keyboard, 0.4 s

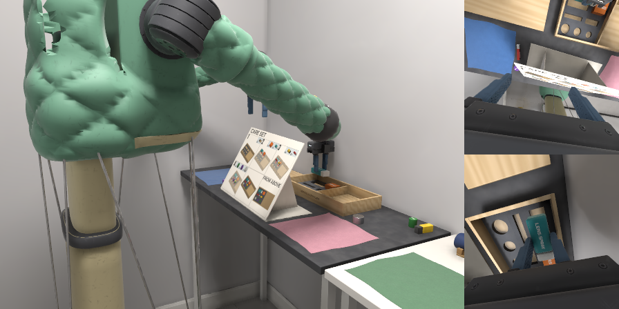R 377 448 1743, 1 100 0, 91 -1 42, 33. L 104 202 1729, 0 100 0, 43 0 -90, 110. Base. Camera 537, 0 21 98, 100 1 0

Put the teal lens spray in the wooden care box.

R> a1 f9 w2 q1 x33 L> s1
